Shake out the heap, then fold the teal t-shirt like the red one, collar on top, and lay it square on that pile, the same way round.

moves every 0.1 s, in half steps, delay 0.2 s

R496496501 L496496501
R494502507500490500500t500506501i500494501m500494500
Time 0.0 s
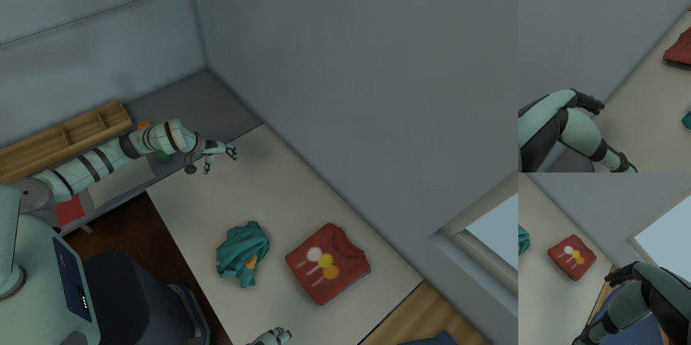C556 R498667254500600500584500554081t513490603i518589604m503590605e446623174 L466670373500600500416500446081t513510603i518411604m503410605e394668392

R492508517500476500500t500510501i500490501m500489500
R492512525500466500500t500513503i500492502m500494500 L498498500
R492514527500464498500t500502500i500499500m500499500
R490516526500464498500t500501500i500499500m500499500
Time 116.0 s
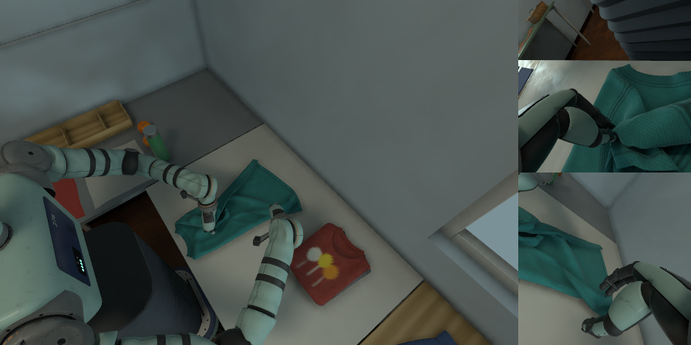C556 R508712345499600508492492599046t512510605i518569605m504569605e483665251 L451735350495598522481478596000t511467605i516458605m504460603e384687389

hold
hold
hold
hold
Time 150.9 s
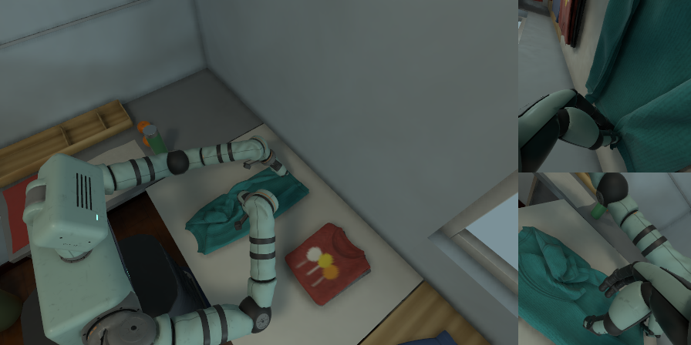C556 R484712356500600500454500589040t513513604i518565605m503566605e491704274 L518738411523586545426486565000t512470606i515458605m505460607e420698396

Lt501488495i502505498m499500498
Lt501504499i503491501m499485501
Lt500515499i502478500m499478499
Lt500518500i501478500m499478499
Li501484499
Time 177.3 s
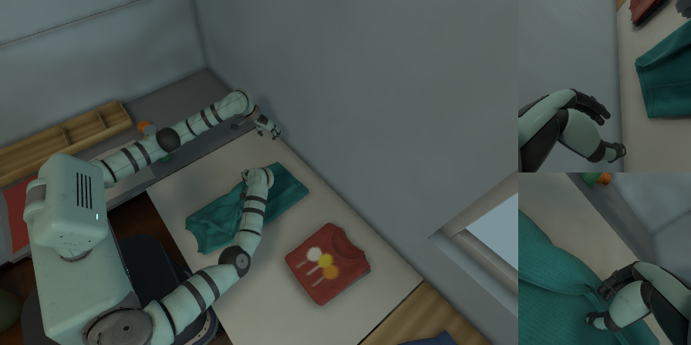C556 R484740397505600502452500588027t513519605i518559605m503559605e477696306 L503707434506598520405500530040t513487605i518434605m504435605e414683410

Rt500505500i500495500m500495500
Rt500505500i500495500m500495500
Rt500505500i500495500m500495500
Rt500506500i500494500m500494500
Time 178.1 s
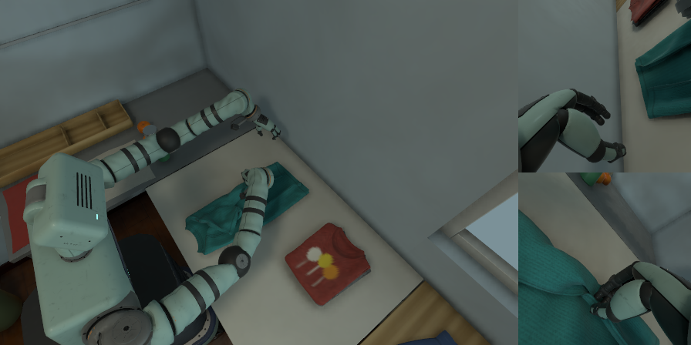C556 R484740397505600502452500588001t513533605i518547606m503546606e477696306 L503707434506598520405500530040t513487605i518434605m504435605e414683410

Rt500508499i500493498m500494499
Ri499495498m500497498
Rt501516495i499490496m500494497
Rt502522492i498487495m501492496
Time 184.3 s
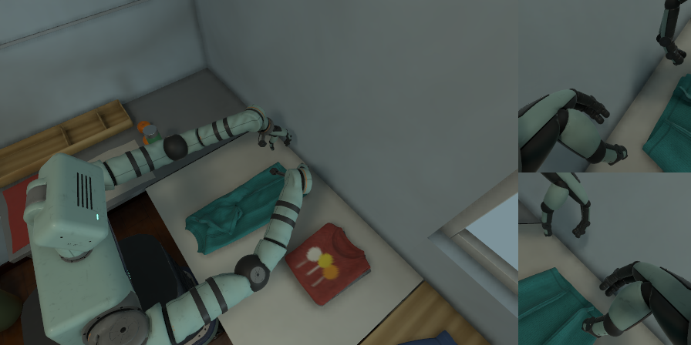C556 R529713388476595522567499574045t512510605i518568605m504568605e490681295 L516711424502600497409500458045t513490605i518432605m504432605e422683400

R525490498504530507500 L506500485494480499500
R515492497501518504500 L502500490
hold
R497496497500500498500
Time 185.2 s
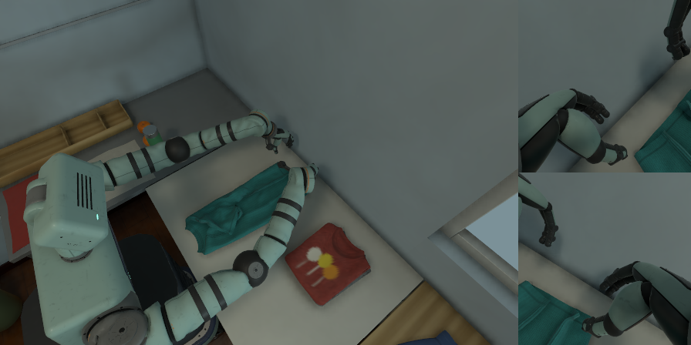C556 R535712389478593530580500560045t512510605i518568605m504568605e489679297 L518712421503600494416500446045t513490605i518432605m504432605e424682398

hold
R495496497 L495496497
L495496497500498500500
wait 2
R497504497 L497504497
R497524497e502534507 L497524497e508530500
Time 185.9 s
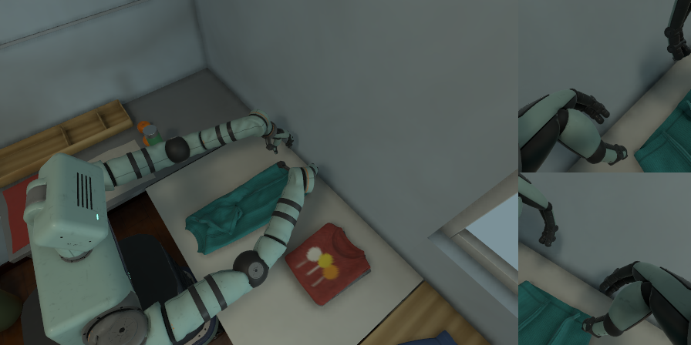C556 R534712389478593530580500560045t512510605i518568605m504568605e489679297 L518712421503600494416499446045t513490605i518432605m504432605e424682398

R497542497500500502500e511568507 L497544497498500501500e511564505
R500556500e515586506 L500556500e515584508
R502554500e516584504 L502552500e513584507
R497542497e516578502 L496540499e513578507
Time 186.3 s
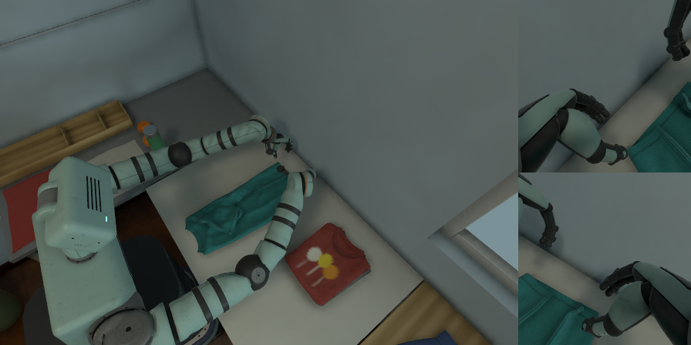C556 R534721389477593529580501560045t512510605i518568605m504568605e491692297 L518721421502600493416498446045t513490605i518432605m504432605e426695399

R493526496e516570504 L493528496e513572505
R493518494e515566508 L493518494502500499500e518568504
Re516558510 Le520558501
R497492497500500498500 L497492497
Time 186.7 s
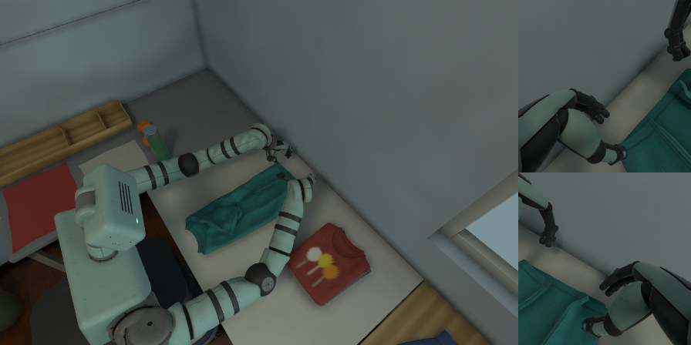C556 R534729389477593529580501560045t512510605i518568605m504568605e495705296 L518729421503600493416499446045t513490605i518432605m504432605e427708401

hold
hold
L493500496500500500500
hold
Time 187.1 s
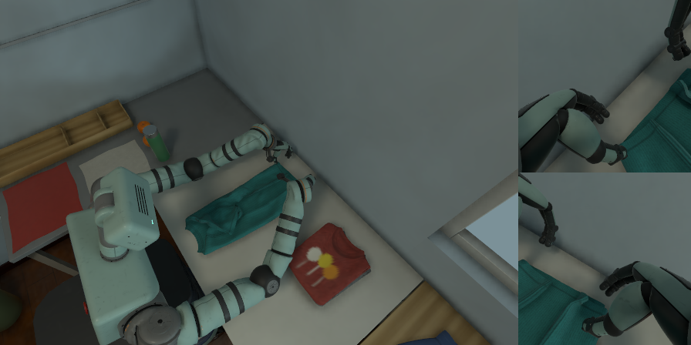C556 R534729389478593530580500560045t512510605i518568605m504568605e497713297 L517728421503600494416499446045t513490605i518432605m504432605e429716401

R503504503 L500506500
R508508508496500499500 L500510500498498500500
R512512511493500496500 L498514500497496497500
R514514512493498496500 L498518500497494497500
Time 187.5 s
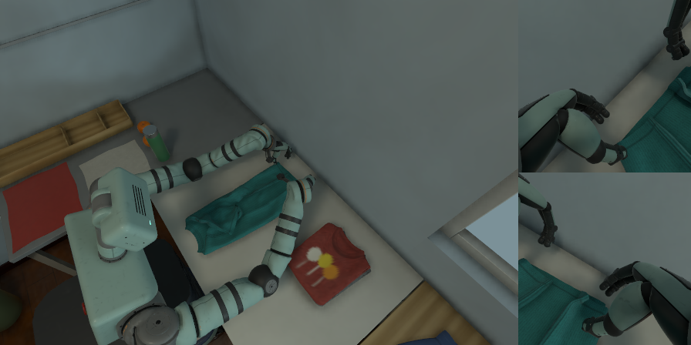C556 R535730390478593529580501560045t512510605i518568605m504568605e496712298 L518730421503600493416499445045t513490605i518432605m504432605e429717401

R514514512493498496500 L498518500496494499500
R514516512491498494500 L498520500494494499500
R512518509493500494500 L498520500
R505520505495500497500 L498522500498498500500
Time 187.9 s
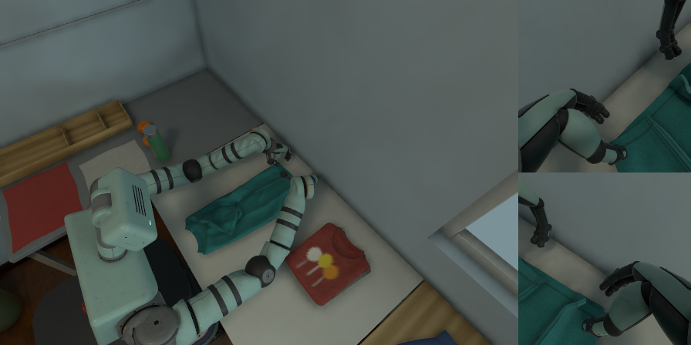C556 R539734392480595523579502561045t512510605i518568605m504568605e495708303 L518734421505599490419499442045t513490605i518432605m504432605e428718401

R500524500494500499500 L499522498
R497526497496500499500 L497524497500500502500
R497520497496500499500 L497520497
R497510495 L499508498
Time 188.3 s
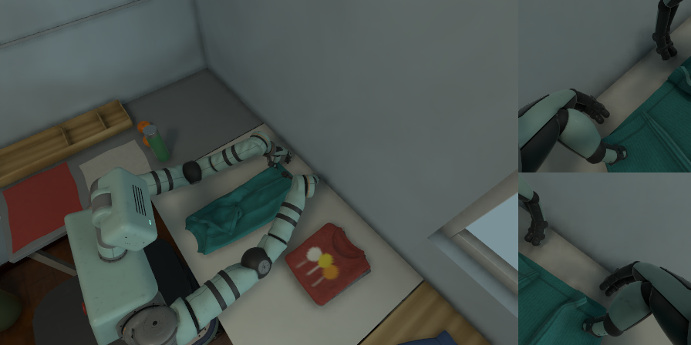C556 R541740394482597518579504561045t512510605i518568605m504568605e491705308 L518741422505599489419497441045t513490605i518432605m504432605e427721400

hold
Rm499500501 Lt500501500
hold
Rt500506500i500495500m499496501 Lt500495500i500505501m500504501
Rt500505500 Li500505500
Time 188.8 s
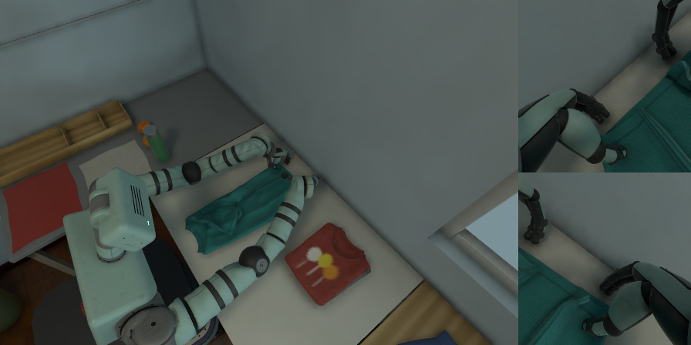C556 R541741394482597517579503561046t513510605i518568605m504569605e491705309 L518741422505599489419497441045t513489605i518432605m504432605e428721400

Rt500505500i500495500m499495500 Li500505500m500505500
Rt500504500i500496500 Lt500495500i500505500m500505500
Rt500504500i500496500 L499508498498500501500i500505500m500505500
Rt500504500i500496501m500496501 Li500505500m500505500
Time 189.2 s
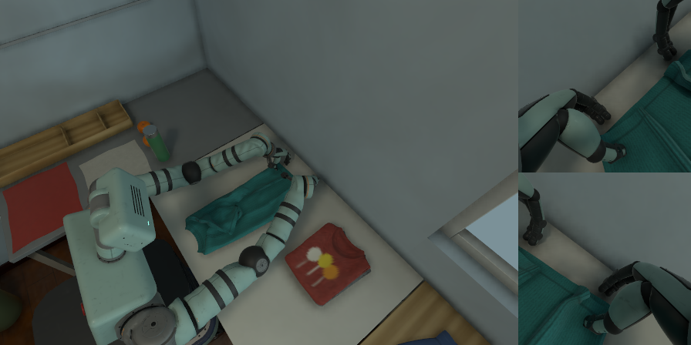C556 R541741394483597517579503561038t513514605i518563605m504567605e491705309 L518741422505599489419498441039t513487605i518437605m504434605e428721400

Rt500505500i500496501m500496501 Lt500495500i500505500m500505500
Rt499505500i500495500 Lt500495500i500505500
Rt499505499i500493499m500495500 L498506500t500494500i500505500m500505500
Rt499506499i500493499 L498506500i500505500m500504500
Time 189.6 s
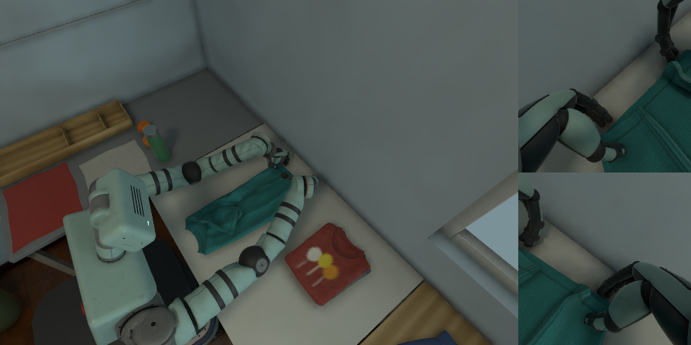C556 R541741394483597517579503561030t513518605i518558606m504565605e491705309 L518741421504599488419496441032t512486605i518444605m504440605e428721400

Ri500494500m500495500 Lt500498499i500505500m500504500
Rt500504500i500496500m499496500 Li500505500m500504500
Rt500504500i500495500m499496500 Li500505500m500504501
Ri500494500m500496501 Li500506500m500504500
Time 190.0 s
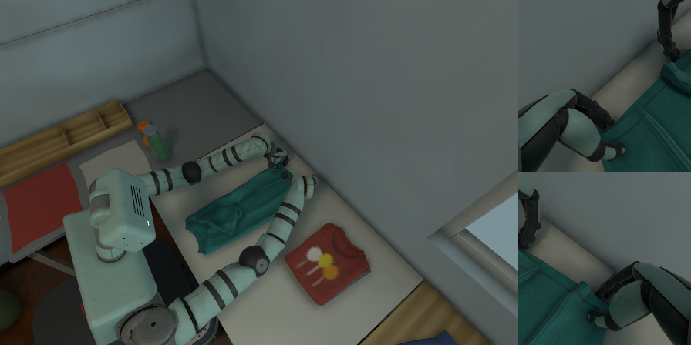C556 R541741394482597517579503561021t513522604i518551605m504562605e491705309 L518741421504599488419496441026t513486604i518450605m504445605e428721400

Rt500505500m500496501 Lt500498500i500506500m500504500
Rt500505500i500494500m500496501 Li500506499m500505500
Rt500506500i500494499m500495500 Li500506499
Rt500506499i500493498m500495500 Li500505498m500504500
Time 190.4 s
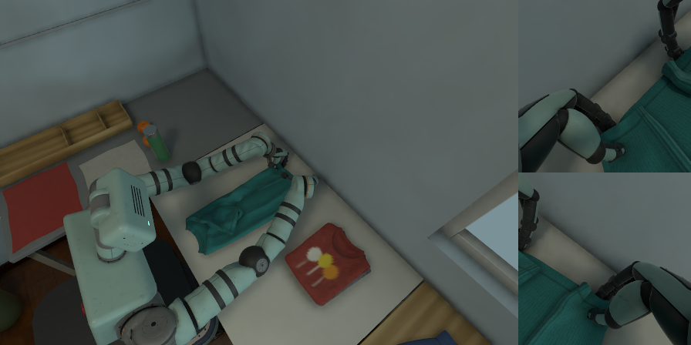C556 R541741394482597517579504561014t513525605i518545606m504558605e491705309 L518741421504599488419496441021t513486604i518456606m504450605e428721400

Rt500507499m500495500 Li500504499m500504500
Rt499505499m500496500 Lm500504500
Rt499502499m500496500 Lm500504500
Rm500496500 Lm500504500
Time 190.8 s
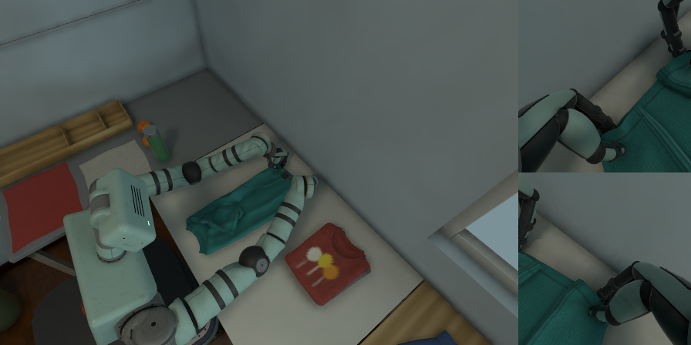C556 R541741394482597517579504561006t513528605i518540605m504552605e491705309 L518741421504599488419496441016t513486604i518461605m504454605e428721400

Rm500496500 Lm500504500
Rm500496500 Lm500505500
Rt500502500i499502501m500496501 Lm500505500
Rm500496501 Lt500490499i499504498m500501499
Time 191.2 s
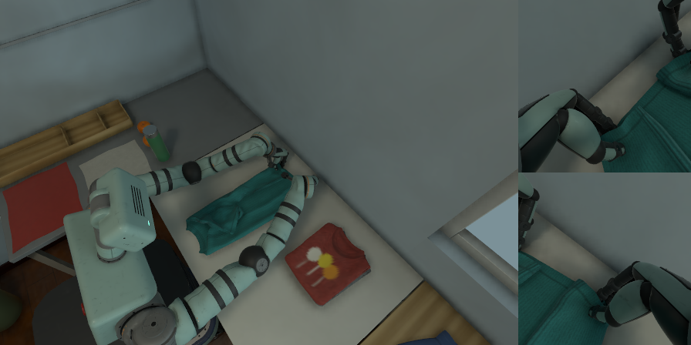C556 R541741394482597517579504561005t513527605i518540605m504548605e491705309 L518741421504599488419496441013t513486604i518461604m504459605e428721400

Rm500495500 Lt501483498i498508497m500501498
Rm500495500 Lt501478496i498510495m500503497
Rm500494500
Lt501484496
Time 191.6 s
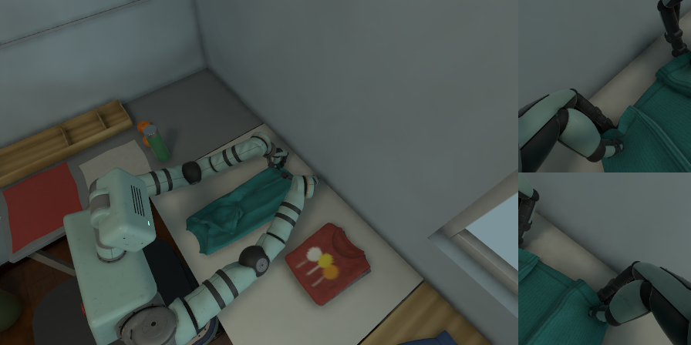C556 R541741394482597517579504561004t513527605i517542606m504544606e491705309 L518741421504599488419496441003t513479604i517464603m504461604e428721400

Rt500506499i500496499m500499499 Lt501484496m500503499
Rt500512497i500492497m500498498 Lt501483495m500504499
Rt501518494i499489495m500496497
R497504497t501520493i498489495m500494497 Lt501482495m501504498
Lm501504498
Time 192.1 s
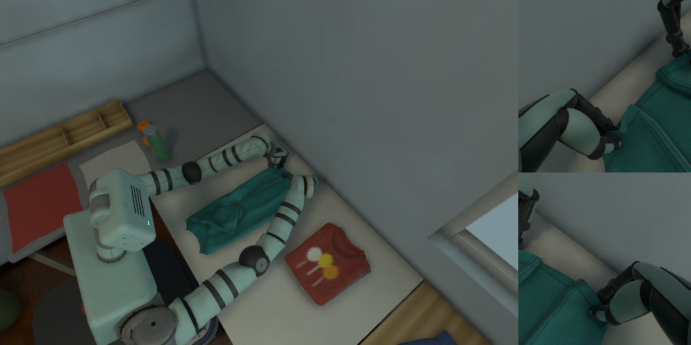C556 R540741394482597517579504561001t513528605i518540605m504542605e491705309 L518741421504599488419496441002t513478604i517464603m503463604e428721400

hold
Rt501519493
hold
hold
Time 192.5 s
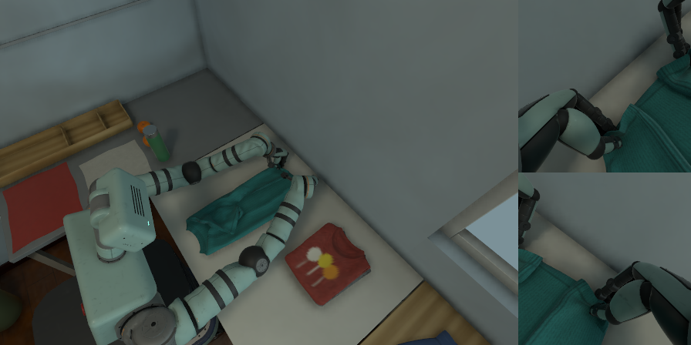C556 R540741394482597517579504561000t513530605i521538604m504541605e491705309 L518741421504599488419496441001t513478604i517464603m503463604e428721400

Rm501494497 Lm501504498
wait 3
R495492495500500502500 L497494497500500502500
R492482492499500504500 L495484495501502506500
R490474491501500504500 L495476495501502506500
R488470489501500504500t501513495i496494497m499496498 L492468492499502506500
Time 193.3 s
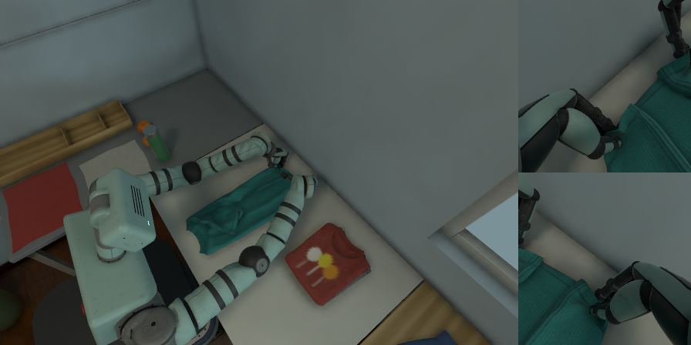C556 R540740393481597516579505561000t513530605i521538604m504541605e491705308 L518741421503599487419495441001t513477604i517464603m503464604e429720400

R488470489499500504500t500509497i496497498m499497499 L490468491498504508500
R488472491499500506500 L492470492500504508500
R490474491499500506500i497495498 L493474494500502508500
R490476491499500504500 L495476495498502508500
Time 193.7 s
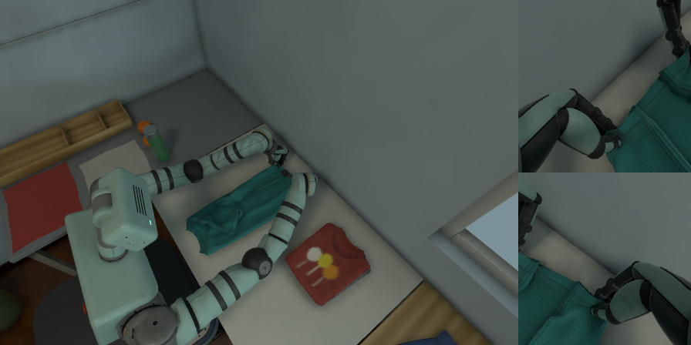C556 R539735392478596516579508561000t512531604i519540605m503541605e492703307 L516735420497599487418490443001t514477604i517464603m503464604e431716399

R491484494 L495484495
R495494495500500502500 L495492497
hold
hold
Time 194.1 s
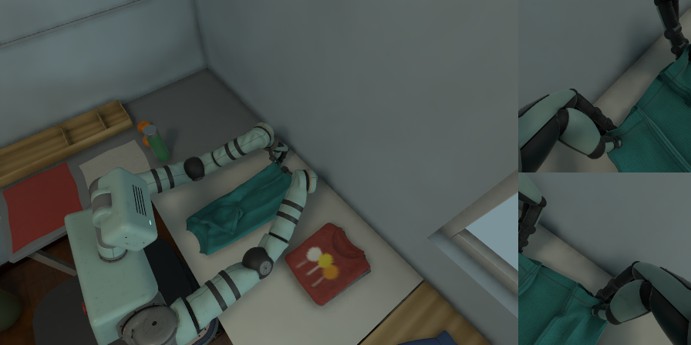C556 R537731391475596516579510561000t512530605i518540605m503541605e493702307 L516731420493599486418486444001t514477604i517464603m503464604e432713399

hold
hold
L498498500
hold
hold
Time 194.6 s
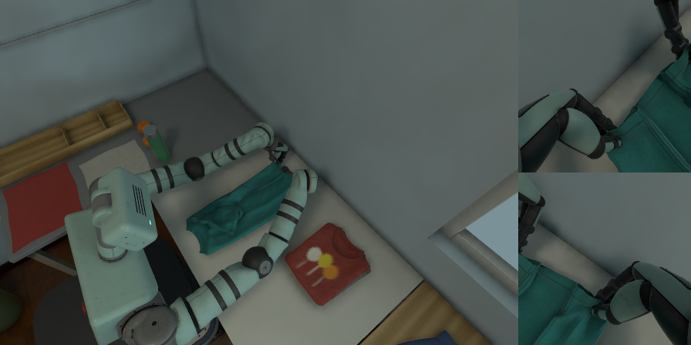C556 R537731391475595516579511561000t512530605i518540605m503541605e493702307 L516731420493599486418486444001t514477604i517464603m503464604e432713399

L497498497
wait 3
R484484488503500497500 L486484488501502496500
R472472479503500495500 L474472481504502491500
R469468474503500495500t502510497i499494497 L468470478505502489500
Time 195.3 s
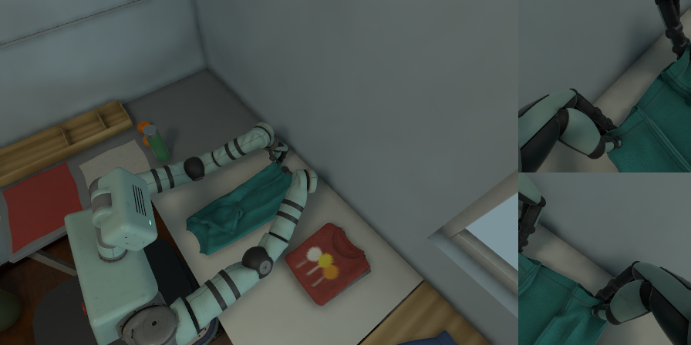C556 R536730391476596516579510561000t512530605i518540605m503541605e494704306 L515730419494599487418487445001t514477604i517464603m503464604e431714399

R469468476505500495500t502512496i499493497m501496498 L468470478502504490500
R469470476505500495500t502513496i499492497 L468470478502504490500
R471472477503500495500t502515495i498491496m501495497 L472472481502502492500
R481482485t502517494i497490495 L482482488501502496500
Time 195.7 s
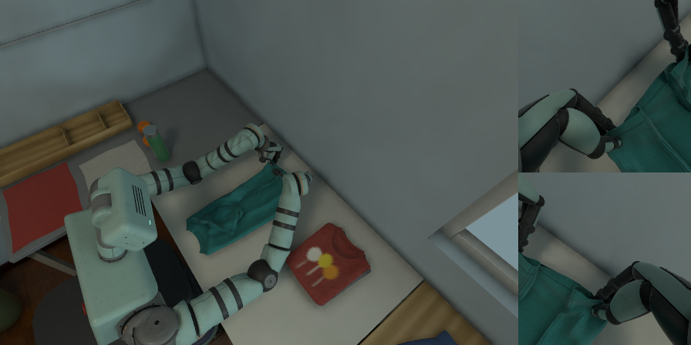C556 R530724386481596520579503561000t512530605i519540605m504541605e497710298 L509724415502599490416497446001t514477604i518463604m503464604e427722400

Rt502519493i498489495m500494497
Rt502516494i498491496m500495497 L496496499
Rt501511496i497495498m500497498
Rt502509498i500495498m500497499
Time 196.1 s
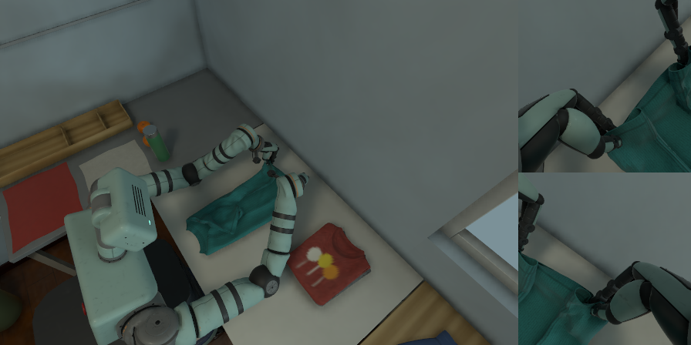C556 R528722385482596521579502561000t511530605i517539604m503541605e497711297 L507722414504599490415498447001t514477604i518463604m503464604e427723400

hold
L499496498
R498496500t502510497
Rm501496498 L499496498
hold
R499496498t502510497
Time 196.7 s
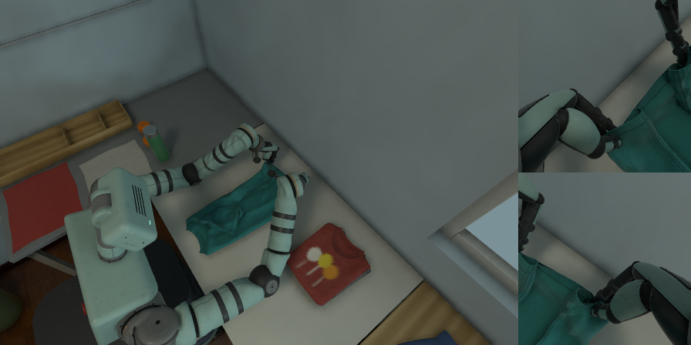C556 R528722385481596520579502561000t511530605i518539605m503541606e497711297 L507722414504599490415498447001t514477604i518463604m503464604e427723400

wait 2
R499498498 L499498498
R499500498e494494501 L499500498e497494495
Re490486500 L496500499e491488494
Re484480498 Le484478496
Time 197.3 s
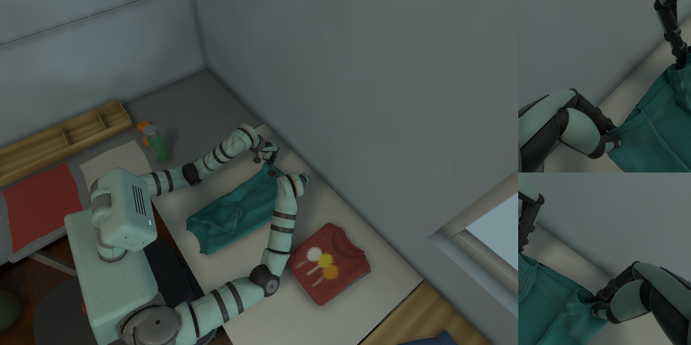C556 R529722385481596520579502561000t512530605i518539605m503541606e497711297 L507722414504599490415498447001t514477604i518463604m503464604e427723399

R496500499e480476497 Le481472495
Re478468499 Le479466493
Re476464498 Le477460492
Re474460498 Le477458492
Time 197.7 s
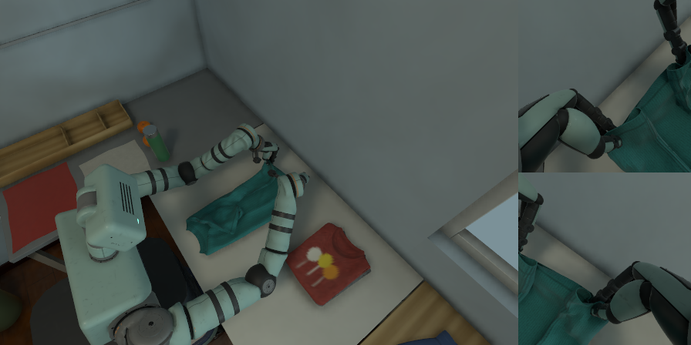C556 R528722385481596520579502561000t512530605i518539605m503541606e494705296 L507722414504599490415498447001t514477604i518463604m503464604e423717398

Rt502511497i498494497e473460500 Le480456491
R497500497t502513496i498493497m500495498e472458504 Le482456490
Rt502515495i498491496e472456506 Le484454488
R497496497t503513496i499493497e471454508 Le487452487
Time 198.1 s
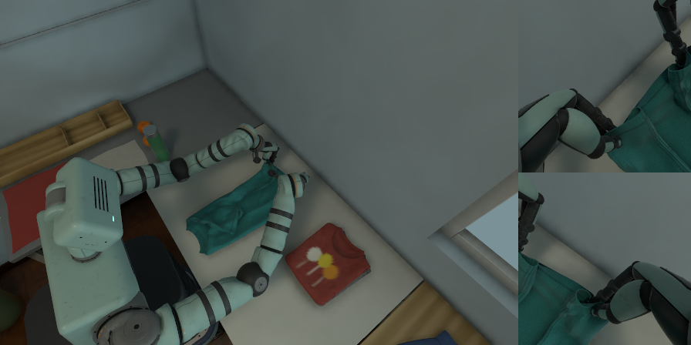C556 R528722385481596520579502561000t511530605i517539604m503541606e488696295 L507722414504599490415498447001t514477604i518463604m503464604e418708396

Rt503515495i500491496m501495497e475456508 L497496497e488456489
Rt504516495i501490496e477462511 Le492462490
R499496498t503511497i500494498m501496498e481468510 L498496500e496470491
R499494498e486474509 Le499476494
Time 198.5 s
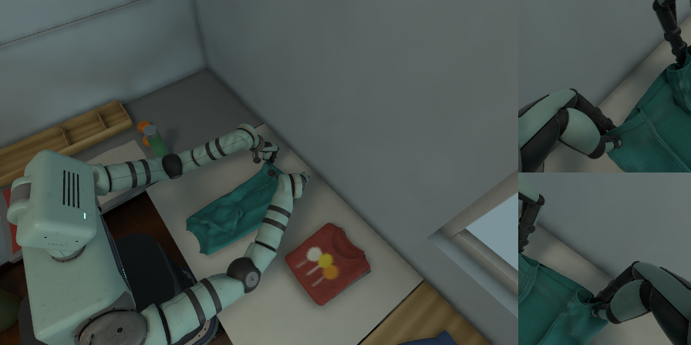C556 R528722385481596520579503561000t511530605i518539604m503541606e483687296 L507722413504599490415498447001t514477604i518463604m503464604e415699393

Re492484508 L499494498
hold
hold
hold
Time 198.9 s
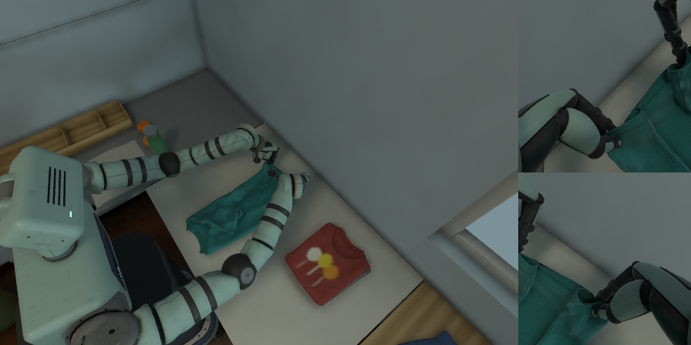C556 R528722385481596520579503561000t511530605i517539604m503541606e481684297 L507722413504599490415498447001t514477604i518463604m503464604e414696393

L496494499
hold
R489488493502500499500 L491488494500500498500
R477474484 L479476485
R467466476502500499500 L466466478503498497500
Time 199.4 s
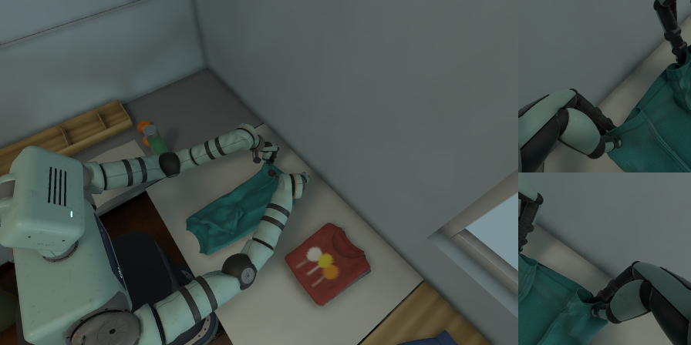C556 R528722385482596521579502561000t511530605i517539604m503541606e482685295 L507722413504599490415498447001t514477604i518463604m503464604e414697393

R463462473503500497500t502513496i499492497 L463462475
R461462472503500497500t503515495i499491496m501495497 L465462475502500499500
R463464473t503516494i499490496m501494497 L467464476500500498500
R465466475500500498500t503518494i499489495 L465464475500500498500
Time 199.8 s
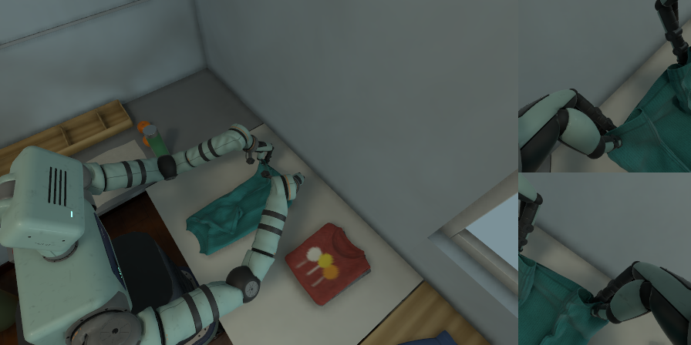C556 R522715380484596523580499560000t511530605i517539605m503541606e485691287 L500715409507599492416501446001t514477604i518463604m503464604e410703393

R465464475502500499500t503519492i499488494m501493496 L464464477502500499500
R465464475502498499500 L464464477503500497500
R463464475501498496500t503519493 L467464476
R470470478500500498500 L472470479500500498500
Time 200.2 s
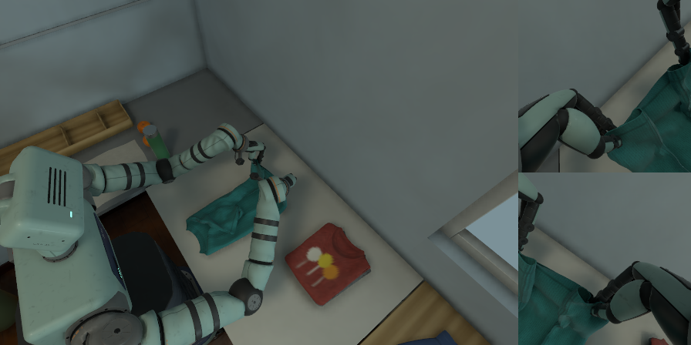C556 R515709376486596525580496560000t511530605i518539604m504541606e486693282 L494709405509599493416504446001t514477604i518463604m503464604e408706392

R484482488 Lt501483495
Rt502517494i499490495m499494496 L495494497
Rt502512497i499493497m499495498 L498496500500500502500
Rt502510497i500494497m500496498
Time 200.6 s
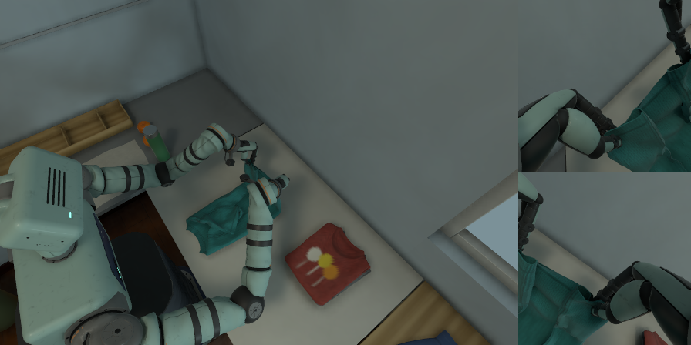C556 R510704371487596525580494560000t512530605i517539604m505541606e487694279 L489704401511599494416506446001t514477604i518463604m503464604e406708391

R498496500
Ri500493497
L499498498
R498498500e496494499 Le495490505
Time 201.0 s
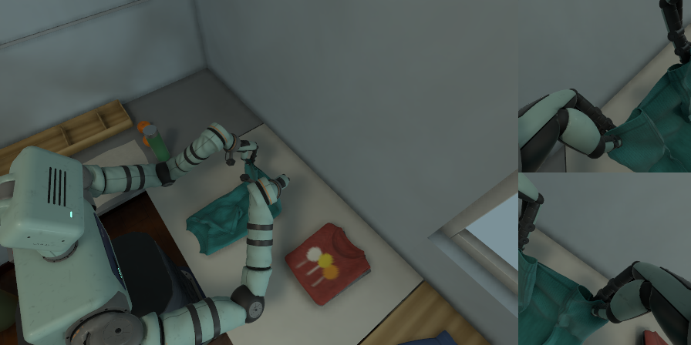C556 R510704372487596525579495561000t512530605i518540605m504542606e487694279 L489704401510599494416505446001t514477604i518463604m503464604e407708390

R498500500e493488496 Le488484505
Re489484495 Le485480501
Re486482497 L496500499e484478498
Re482478496 Le480472497
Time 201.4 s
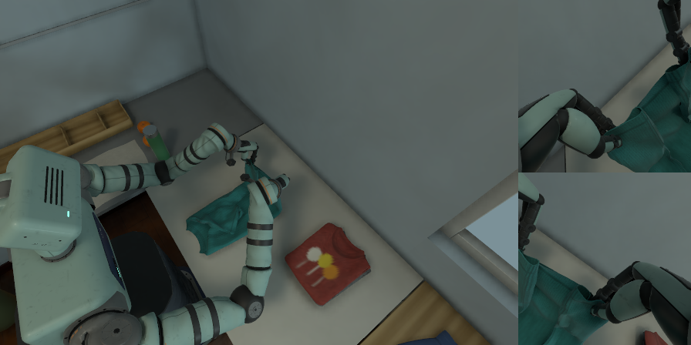C556 R510704372487596525579495561000t512530605i519539605m504542606e485692278 L489704401510599494416505446001t514477604i518463604m503464604e405706391

Re481472495 Le480466497
Re481470493 Le479464495
Re481468495 Le481462495
Re480468497 Le481462493
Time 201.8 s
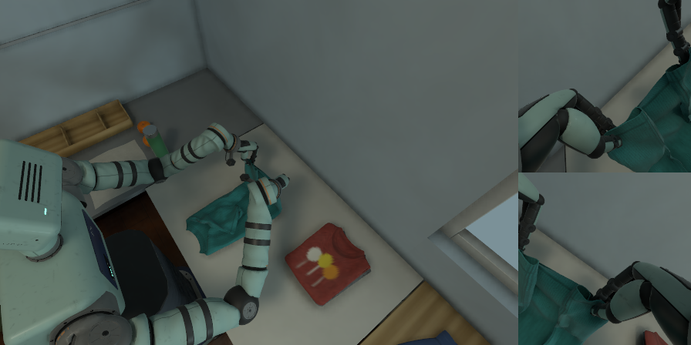C556 R510704372487596525579495561000t512530605i519539605m504542606e482686277 L489704401510599494416505446001t514477604i518463604m503464604e400699390

Re480466497 Le483460494
Re480466499 L499498498e483460492
Re480464499 L499496498e485460492
R499496498e484468500 L497496497e487462493
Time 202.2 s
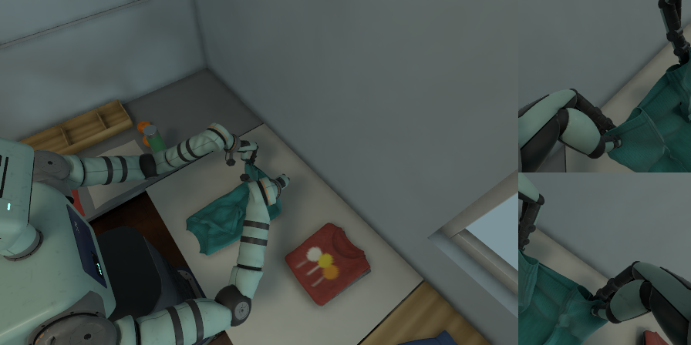C556 R510704372487596525579495561000t512530605i519539605m504542606e477679276 L489704401510599494416505446001t514477604i518463604m503464604e396691388

Re485472503 Le491468494
Re489478504 L498496500e493474494
Re491482502 Le497478497
R499494498
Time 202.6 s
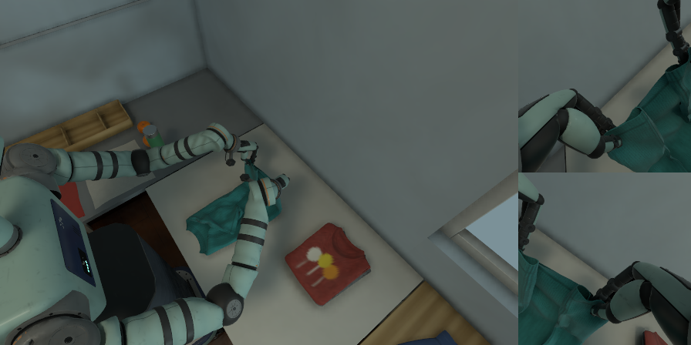C556 R510704372487596525579495561000t512530605i519539605m504542606e474673276 L489704401510599494416505446001t514477604i518463604m503464604e393684387

hold
hold
R498494500
hold
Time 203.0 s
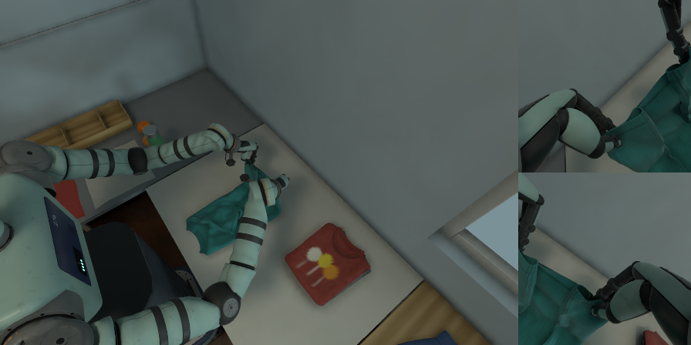C556 R510704372487596525579495561000t512530605i519539605m504542606e474672276 L489704401510599494416505446001t514477604i518463604m503464604e393683387

hold
hold
hold
hold
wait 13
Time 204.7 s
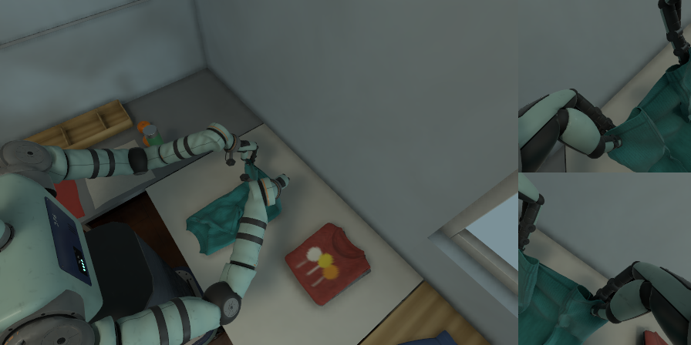C556 R510704372487596525579495561000t512530605i519539605m504542606e474672276 L489704401510599494416505446001t514477604i518463604m503464604e393683387

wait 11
R479486485501500496500 L479486487501502496500
R461478472501500494500 L461476474501504494500
R454476468501500494500t502511497 L456474469501504494500
R454476468501500494500t502513496i498492497m500495498 L456476469501504494500
R454478470501500494500t502514495i498491496m500494497 L456478471501504494500
